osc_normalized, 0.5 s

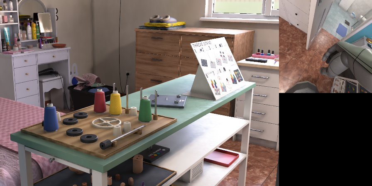R 479 195 119, -29 6 -95, 96 -1 -29, 27, tips 20 33 149, 31 79 150, 8 79 150, -13 48 80. Base. Camera 1317 235 464, -77 -58 -25, -60 80 1

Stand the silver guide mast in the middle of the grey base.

[0.000, 0.000, 0.000, 0.000, 0.000, 0.000, 0.53, 0.000, 0.000, 0.000, 0.000, 0.000, 0.000, 0.000, 0.000, 0.000, 0.000, 0.000, 0.000, 0.782, -0.001, -0.005]
